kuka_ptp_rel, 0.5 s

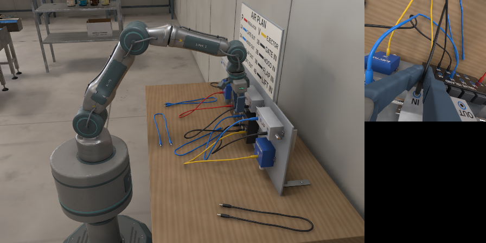R joints 1 27 78 1 69 -8, 652 -11 1016, 11 1 -99, -11 99 0, 6. Torso joints 50. Base. Camera 414 -1222 1663, 0 87 -50, 100 -1 -1

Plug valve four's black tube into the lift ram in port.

PTP_REL {A1 -0.12, A2 1.28, A3 -2.12, A4 -0.02, A5 0.92, A6 0.13}
GRIP(0.3)
SET_base({forward -0.4, left 0.0, turn_left 0.01})
